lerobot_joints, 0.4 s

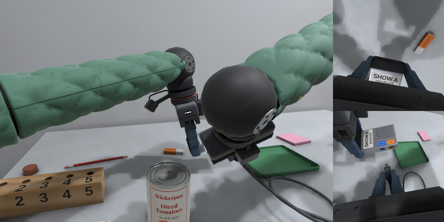R joints 98 27 -111 126 -123 111 -73, 648 -90 902, 52 -51 -68, -29 -86 42, 15. L joints 76 23 -78 94 84 -87 137, 782 -68 871, -7 -20 -98, 93 -37 1, 74. Torso joints 602. Camera 346 196 1101, 89 -38 -26, -40 -92 -1
{"right_j1.pos": 97.7, "right_j2.pos": 27.1, "right_j3.pos": -110.5, "right_j4.pos": 126.5, "right_j5.pos": -122.8, "right_j6.pos": 110.7, "right_j7.pos": -72.6, "right_grip.pos": 13, "left_j1.pos": 75.5, "left_j2.pos": 23.1, "left_j3.pos": -77.9, "left_j4.pos": 93.6, "left_j5.pos": 84.5, "left_j6.pos": -87.4, "left_j7.pos": 137.0, "left_grip.pos": 67, "t1.pos": 601.9}

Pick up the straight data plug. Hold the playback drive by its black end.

{"right_j1.pos": 98.3, "right_j2.pos": 26.7, "right_j3.pos": -111.2, "right_j4.pos": 126.3, "right_j5.pos": -122.3, "right_j6.pos": 109.9, "right_j7.pos": -72.3, "right_grip.pos": 0, "left_j1.pos": 74.2, "left_j2.pos": 25.5, "left_j3.pos": -77.6, "left_j4.pos": 98.8, "left_j5.pos": 84.1, "left_j6.pos": -86.7, "left_j7.pos": 142.2, "left_grip.pos": 58, "t1.pos": 602.9}
